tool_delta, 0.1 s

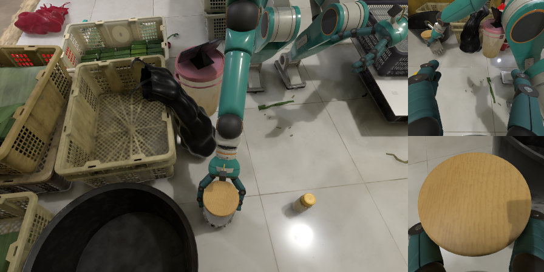R 43 667 184, -10 71 -70, -99 -1 14, 91, tips 0 -55 146, 12 53 147, -12 53 147. L 428 435 575, -86 50 -9, -9 3 100, 126, tips 0 75 145, 12 -74 147, -12 -74 147. Camera 800, -1 85 53, 100 1 0

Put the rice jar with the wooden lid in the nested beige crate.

R523499475500501500485t500532498i500474498m500472498 L500500500500500500500
